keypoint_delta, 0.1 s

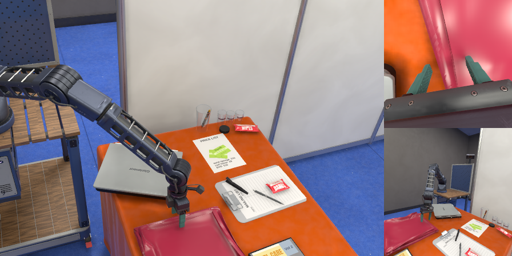R 35 1318 1076, 4 99 -10, 39 -10 -92, 69. Camera 2087, 4 63 78, 100 -7 0

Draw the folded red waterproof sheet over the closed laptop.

R500511500500501500500501500
